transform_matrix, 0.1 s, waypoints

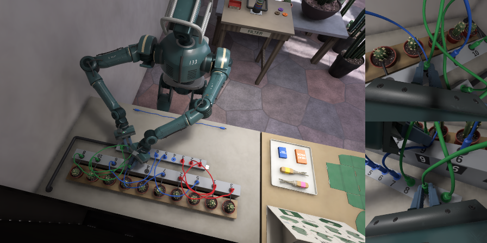R 533 -210 863, 60 37 -71, 54 -84 3, 13. L 644 -161 900, 58 -43 -69, -59 -80 0, 13. Base. Camera 897 107 1919, -49 -4 -87, -18 98 6
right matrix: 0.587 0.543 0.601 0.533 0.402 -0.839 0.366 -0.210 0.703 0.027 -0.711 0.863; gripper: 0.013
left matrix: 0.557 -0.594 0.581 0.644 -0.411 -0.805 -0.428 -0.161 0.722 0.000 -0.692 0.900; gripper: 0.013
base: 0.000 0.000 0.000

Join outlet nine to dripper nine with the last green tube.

right matrix: 0.628 0.541 0.559 0.532 0.411 -0.841 0.352 -0.213 0.660 0.008 -0.751 0.837; gripper: 0.000
left matrix: 0.596 -0.592 0.542 0.642 -0.436 -0.806 -0.401 -0.159 0.674 0.003 -0.738 0.871; gripper: 0.000
